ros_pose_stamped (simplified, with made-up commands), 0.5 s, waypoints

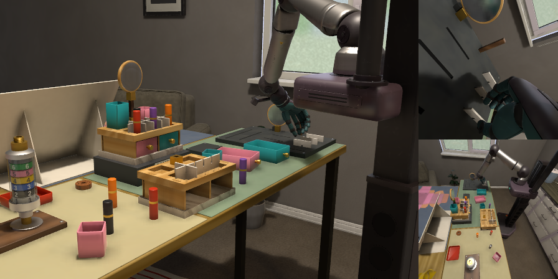R 489 -313 53, -41 -9 -91, 22 -98 0, 29, tips 15 25 124, 21 69 125, 4 69 125, -12 70 121, -27 71 109. Base. Camera -599 1088 452, 73 -64 -24, -65 -76 1
pose: {position: {x: 0.4890, y: -0.3125, z: 0.0533}, orientation: {x: 0.971, y: 0.108, z: -0.214, w: 0.023}}
gripper: {position: 0.0293}
thumb: {thumb_x: 0.0150, thumb_y: 0.0248, thumb_z: 0.1242}
index: {index_x: 0.0206, index_y: 0.0692, index_z: 0.1254}
middle: {middle_x: 0.0042, middle_y: 0.0692, middle_z: 0.1251}
ring: {ring_x: -0.0123, ring_y: 0.0698, ring_z: 0.1212}
little: {little_x: -0.0272, little_y: 0.0709, little_z: 0.1094}
base: {forward: 0.0000, left: 0.0000, turn_left: 0.000}

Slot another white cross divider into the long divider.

pose: {position: {x: 0.4888, y: -0.3100, z: 0.0256}, orientation: {x: 0.971, y: 0.108, z: -0.214, w: 0.023}}
gripper: {position: 0.0172}
thumb: {thumb_x: 0.0150, thumb_y: 0.0314, thumb_z: 0.1242}
index: {index_x: 0.0206, index_y: 0.0619, index_z: 0.1255}
middle: {middle_x: 0.0042, middle_y: 0.0623, middle_z: 0.1251}
ring: {ring_x: -0.0123, ring_y: 0.0640, ring_z: 0.1212}
little: {little_x: -0.0273, little_y: 0.0636, little_z: 0.1094}
base: {forward: 0.0000, left: -0.0001, turn_left: 0.000}
